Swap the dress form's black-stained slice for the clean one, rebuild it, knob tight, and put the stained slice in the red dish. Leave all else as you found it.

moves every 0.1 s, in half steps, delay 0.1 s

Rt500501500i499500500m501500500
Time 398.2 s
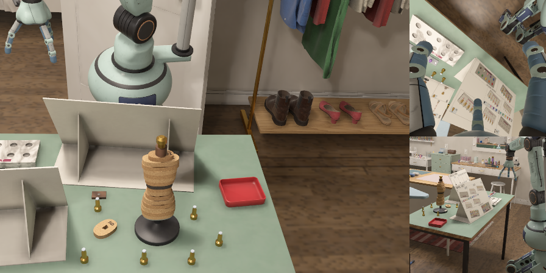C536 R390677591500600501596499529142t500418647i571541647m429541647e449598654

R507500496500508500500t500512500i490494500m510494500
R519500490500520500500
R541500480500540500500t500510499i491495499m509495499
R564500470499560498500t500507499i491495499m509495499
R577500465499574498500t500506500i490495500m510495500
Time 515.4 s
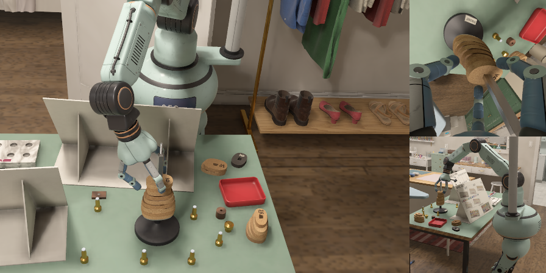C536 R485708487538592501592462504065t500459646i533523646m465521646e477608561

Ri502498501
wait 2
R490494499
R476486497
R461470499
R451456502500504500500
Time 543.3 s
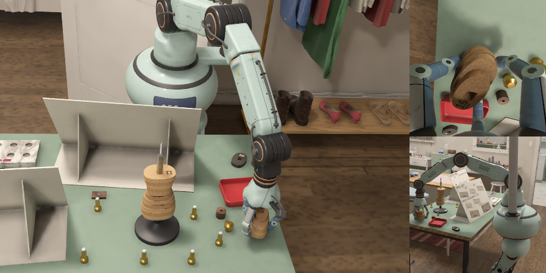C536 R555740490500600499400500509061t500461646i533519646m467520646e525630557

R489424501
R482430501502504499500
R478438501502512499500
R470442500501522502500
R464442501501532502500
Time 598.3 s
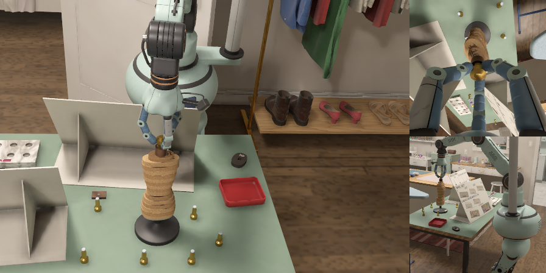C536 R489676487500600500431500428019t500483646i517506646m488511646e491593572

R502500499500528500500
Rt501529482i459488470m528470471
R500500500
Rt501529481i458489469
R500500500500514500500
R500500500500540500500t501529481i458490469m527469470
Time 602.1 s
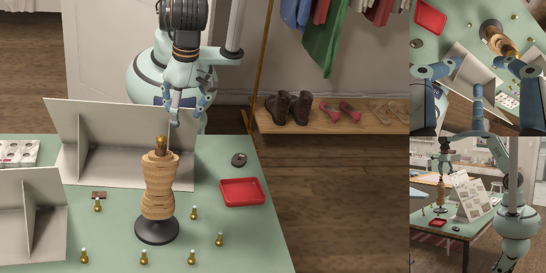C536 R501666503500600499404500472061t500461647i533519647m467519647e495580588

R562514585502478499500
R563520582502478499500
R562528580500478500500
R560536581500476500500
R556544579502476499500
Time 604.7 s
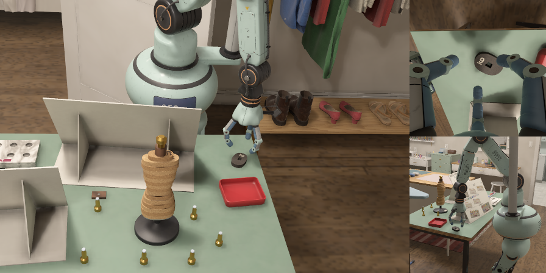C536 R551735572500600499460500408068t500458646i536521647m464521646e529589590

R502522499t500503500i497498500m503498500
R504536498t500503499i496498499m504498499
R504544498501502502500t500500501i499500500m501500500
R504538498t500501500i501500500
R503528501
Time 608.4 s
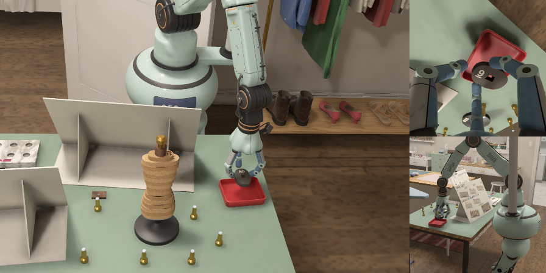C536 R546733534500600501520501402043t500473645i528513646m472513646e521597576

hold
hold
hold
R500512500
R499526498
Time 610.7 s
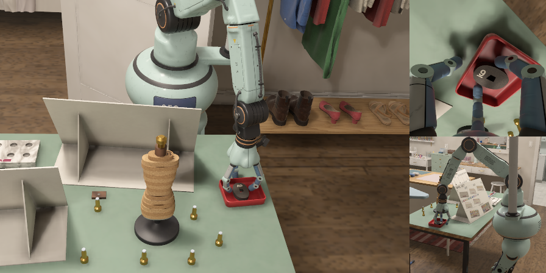C536 R546744534500600500522500402059t500464647i533519647m467519647e524605570

R500498500
R500488500i499500500
R500472500
R499446503
R498424505
R492414515
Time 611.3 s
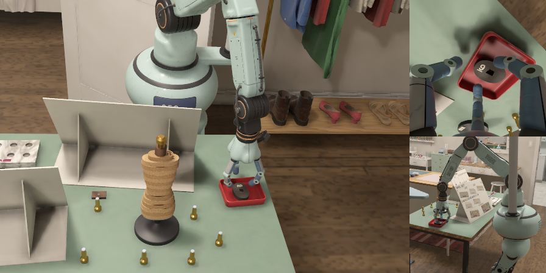C536 R546740534500600500522500402057t500464647i532518647m468518647e523600573

R486412528
R478412544
R473414555
R472420558
R474430553
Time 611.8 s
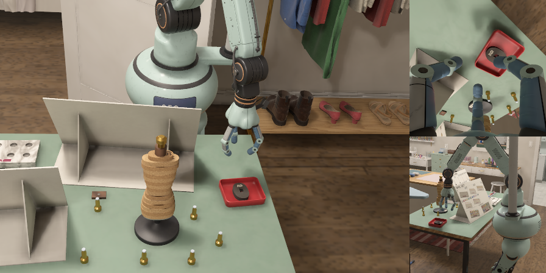C536 R542714543500600499522499402057t500464647i531518647m468518647e514582590

R481448537
R489468522
R494486510
R499496503
hold
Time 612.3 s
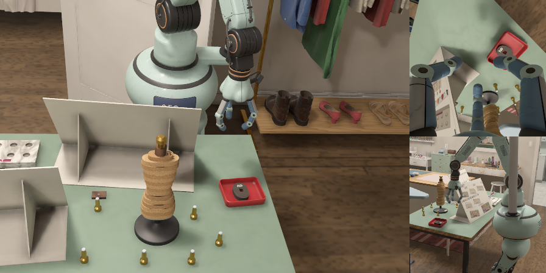C536 R537702551500600499522499402057t500464647i531518647m468518647e507574602

hold
hold
hold
hold
hold
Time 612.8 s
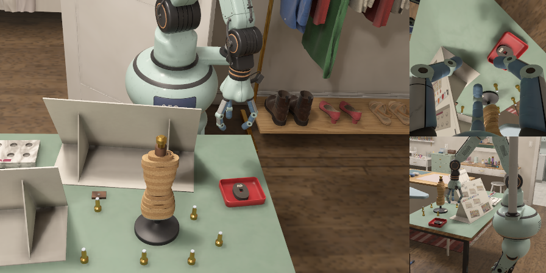C536 R537702551500600500522500402057t500464647i531518647m468518647e507574602

hold
hold
hold
hold
hold
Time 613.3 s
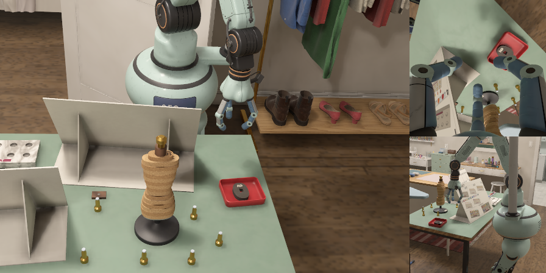C536 R537702551500600500522500402057t500464647i531518647m468518647e507574602

done
